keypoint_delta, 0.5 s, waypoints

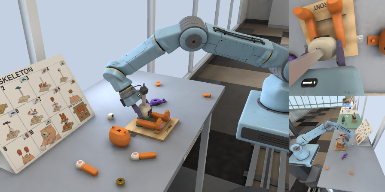R -15 538 926, 51 82 -26, -46 1 -89, 62. Camera 599, 0 44 90, 100 0 0

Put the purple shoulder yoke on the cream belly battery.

R493491502502500502498500494
